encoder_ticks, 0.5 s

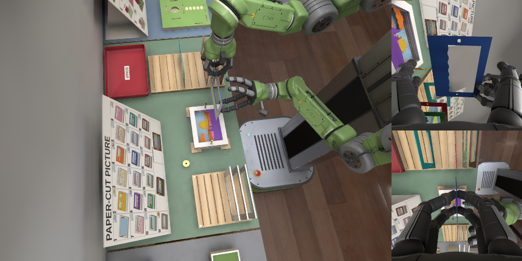R joints -11 -26 87 53 116 152 -53, 458 -124 230, 0 0 -100, -100 -1 0, 0, tips 18 -5 145, 18 6 145, -18 6 145, -18 -5 145. L joints -69 -11 1 90 62 83 77, 426 -51 163, 100 1 0, 0 0 100, 126, tips 18 83 142, 18 -83 142, -18 -83 141, -18 83 141. Torso joints 804. Base. Camera 621 342 941, -9 -34 -94, -99 13 5
1921,1755,3036,2654,3371,3780,1447,0,18,-5,145,18,6,145,-18,6,145,-18,-5,145,1258,1923,2056,3072,2757,2996,2923,126,18,83,142,18,-83,142,-18,-83,141,-18,83,141,804,0,0,2048

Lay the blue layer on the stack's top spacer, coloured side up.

1921,1755,3036,2653,3371,3780,1446,0,18,23,126,18,-35,114,-18,-34,114,-18,34,114,1260,1927,2058,3071,2761,2992,2922,126,18,83,142,18,-83,141,-18,-83,141,-18,83,142,804,0,0,2048
